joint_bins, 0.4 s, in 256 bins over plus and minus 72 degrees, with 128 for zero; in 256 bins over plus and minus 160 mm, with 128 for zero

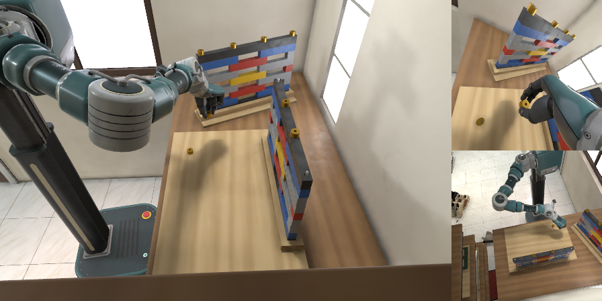R joints 87 47 -108 117 57 -40 34, 476 -28 177, 0 0 -100, 64 77 0, 13, tips 15 32 125, 23 59 125, 6 61 126, -10 41 58, -21 40 52. Torso joints 768. Base. Camera 417 -797 743, 11 71 -70, 99 -17 -2

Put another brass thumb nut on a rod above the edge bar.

139 122 134 100 187 125 64 0 128 128 128 128 128 128 128 127 128 128 128 128 128 129 127 128 128 128 128
